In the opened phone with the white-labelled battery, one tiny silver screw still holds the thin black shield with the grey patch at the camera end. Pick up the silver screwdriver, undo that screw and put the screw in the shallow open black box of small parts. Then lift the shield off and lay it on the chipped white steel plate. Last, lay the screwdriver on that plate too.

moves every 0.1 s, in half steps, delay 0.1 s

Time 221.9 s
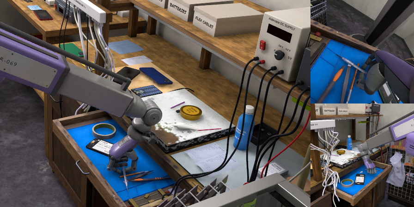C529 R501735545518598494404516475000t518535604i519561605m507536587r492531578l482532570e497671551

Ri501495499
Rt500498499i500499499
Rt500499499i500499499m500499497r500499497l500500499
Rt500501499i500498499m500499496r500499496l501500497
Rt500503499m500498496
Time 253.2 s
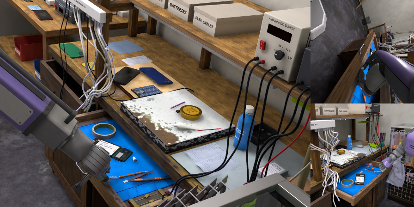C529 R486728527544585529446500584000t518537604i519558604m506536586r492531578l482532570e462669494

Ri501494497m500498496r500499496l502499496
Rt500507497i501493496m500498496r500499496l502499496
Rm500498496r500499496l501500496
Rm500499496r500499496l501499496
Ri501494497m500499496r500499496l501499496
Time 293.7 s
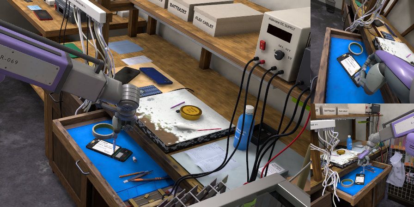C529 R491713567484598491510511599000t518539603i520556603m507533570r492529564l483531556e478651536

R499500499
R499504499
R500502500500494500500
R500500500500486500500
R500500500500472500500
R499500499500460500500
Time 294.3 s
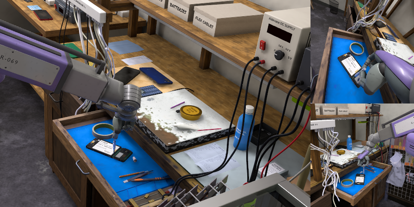C529 R491714567485598490503511599000t518539603i520556603m507533570r492529564l483531556e479652537

R500500500501450501500
R500500500501446501500
R500500500500446500500
R497500500500450500500
R497500500500448500500
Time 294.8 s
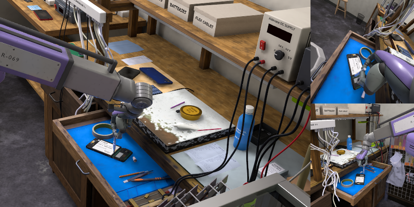C529 R491714567491598484461511591000t518539603i520556603m507533570r492529564l483531556e487652542

R499500501500446500500
R500500500499448501500
R497500500499452501500
R497500500500460500500
R497500500500470500500
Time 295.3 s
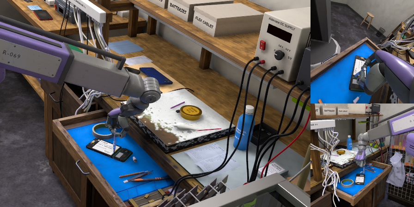C529 R491714567498598482426511566000t518539603i520556603m507533570r492529564l483531556e493653551

R499500499500484500500
hold
hold
R499500499500500500500
hold
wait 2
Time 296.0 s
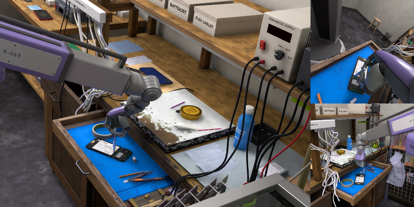C529 R491714567500598481419511558000t518539603i520556603m507533570r492529564l483531556e494653554

R500502497500498500500
R500502497500492500500
R499502499500480500500
R497502500500468500500
R499502499500458500500
R499502499500452500500
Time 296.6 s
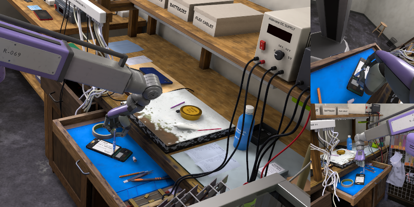C529 R491714567503598482411511544000t518539603i520556603m507533570r492529564l483531556e495653557

R497502500500450500500
R497502500500450500500
R497502500500450500500
R497502497500450500500
R499502499500450500500
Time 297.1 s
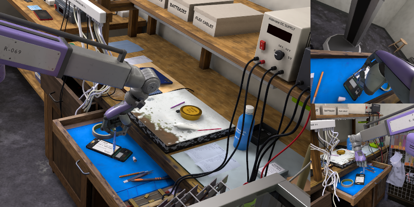C529 R491714567510598485401510503000t518539603i520556603m507533570r492529564l483531556e493653566

R499502499500452500500
R499502499500458500500
R497502497500466500500
R497502497500478500500
hold
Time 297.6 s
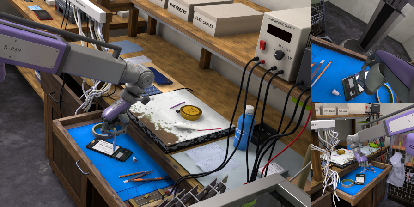C529 R491714567514598489406510468000t518539603i520556603m507533570r492529564l483531556e489653572

hold
hold
R499494499501498499500
R499488499501502499500
R499488499499520499500
R500492500500544500500
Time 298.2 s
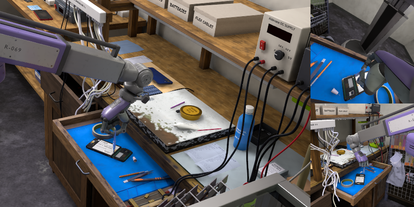C529 R490713567515598490407511466000t518539603i520556603m507533570r492529564l483531556e487652573

R501496501500574500500
R503496500500596500500
R504498499500606500500
R503498497501608499500
R503498497501608499500
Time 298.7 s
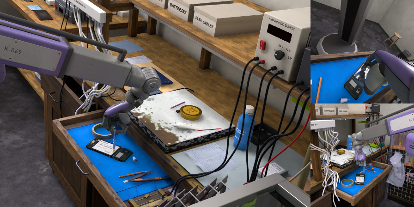C529 R491712567506598482405511529000t518539603i520556603m507533570r492529564l483531556e494652561

R503498497503610500500
R501498496503610500500
R500498494501610499500
R500498494500608500500
R500498494501610499500
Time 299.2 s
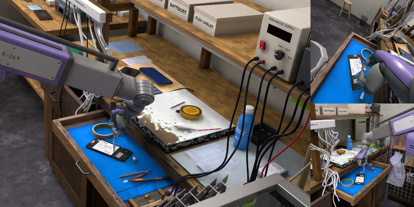C529 R491712567489598484468511594000t518539603i520556603m507533570r492529564l483531556e487651542

R500498494501610499500
R497498494500610497500
R497498494499608499500
R494498494500604497500
R497496497500580497500
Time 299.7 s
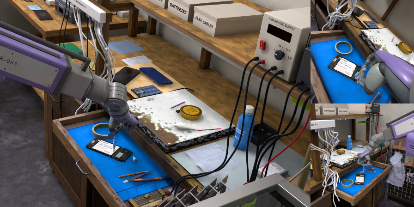C529 R491712566480598500558512581000t518539603i520556603m507533570r492529564l483531556e466649535

R497498497500554497500
R499502499500532497500
R499504499500520497500
R499504499500510500500
R499502499500504500500
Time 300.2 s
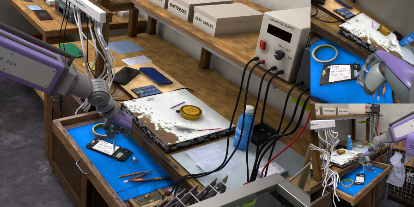C529 R491713567484598509588511546000t518539603i520556603m507533570r492529564l483531556e456649537

hold
R499498499
hold
R500500497
R500504497
R500506497500498500500
R499504499500492500500
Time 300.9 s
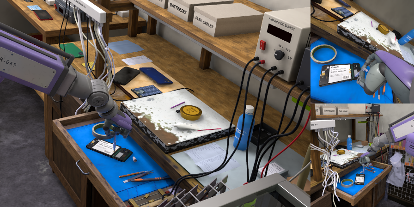C529 R491714566484598509589511544000t518539603i520556603m507533570r492529564l483531556e455650538

R499500499500482500500
R500500500500470500500
R500502500500462500500
R500500500500458500500
R500500500500458500500
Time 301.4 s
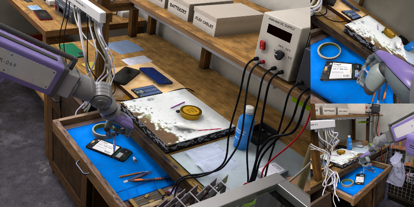C529 R491714566482598506579511560000t518539603i520556603m507533570r492529564l483531556e459650536

R500500500500460500500
R501500499500460500500
R501500499500458500500
R500500500501458501500
R500500500501458501500
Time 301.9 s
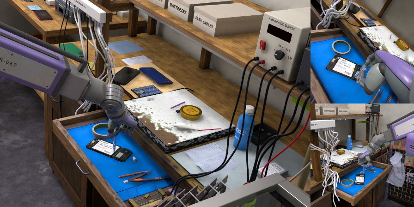C529 R491714566482598499553511584000t518539603i520556603m507533570r492529564l483531556e467651535

R500500500500460500500
R500500500500460500500
R500500500500460500500
R500500500500458500500
R499500499500458500500
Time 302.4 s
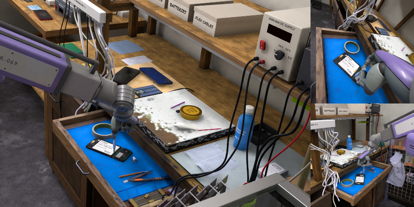C529 R491714567483598493521511597000t518539603i520556603m507533570r492529564l483531556e475652536

R499500499501460501500
R500500500501460501500
R500502500500460500500
R500500500500462500500
R499500499500470500500
